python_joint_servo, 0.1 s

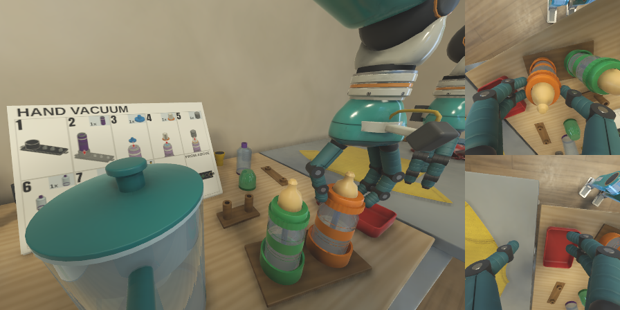R joints 86 88 -88 95 100 -72 -99, 456 -435 915, 0 0 -100, -53 85 0, 76, tips 0 -47 146, 12 46 146, -12 46 147. L joints 119 -2 -99 58 -65 70 163, 399 -211 915, 3 0 -100, 9 100 0, 50, tips 0 35 145, 12 -32 146, -12 -32 147. Torso joints 473. Base. Head -5 21. Camera 200 -9 1065, 93 -9 -35, -10 -100 0
right.servo_j([1.500, 1.536, -1.528, 1.650, 1.752, -1.259, -1.727])
right.gripper.move(0.076)
right.move_thumb(0.000, -0.047, 0.146)
right.move_index(0.012, 0.046, 0.146)
right.move_middle(-0.012, 0.046, 0.147)
left.servo_j([2.079, -0.042, -1.726, 1.016, -1.134, 1.217, 2.852])
left.gripper.move(0.050)
left.move_thumb(0.000, 0.035, 0.145)
left.move_index(0.012, -0.032, 0.146)
left.move_middle(-0.012, -0.032, 0.147)
torso.move(0.473)
base.move(0.000, 0.000, 0.000)
head.move(-0.096, 0.362)

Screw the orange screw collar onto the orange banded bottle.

right.move_index(0.012, 0.045, 0.146)
left.servo_j([2.059, -0.046, -1.703, 1.006, -1.158, 1.239, 2.608])
left.gripper.move(0.036)
left.move_thumb(0.000, 0.014, 0.140)
left.move_index(0.012, -0.013, 0.142)
left.move_middle(-0.012, -0.015, 0.143)
